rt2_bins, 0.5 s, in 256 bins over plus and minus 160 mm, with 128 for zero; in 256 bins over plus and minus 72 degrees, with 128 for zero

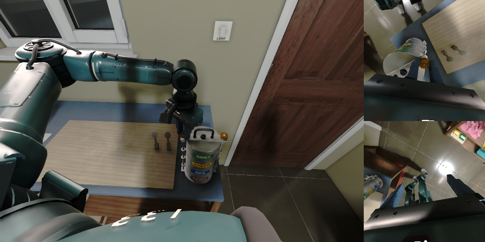R 280 -381 380, 0 1 -100, -48 -88 -1, 110. L 414 157 247, 0 0 -100, 39 92 0, 24. Base. Head 23 43. Camera 105 32 614, 67 29 -68, 39 -92 0

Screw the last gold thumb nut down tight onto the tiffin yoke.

0 128 128 128 128 128 128 0 128 128 128 128 128 77 255 128 128 128 128 128
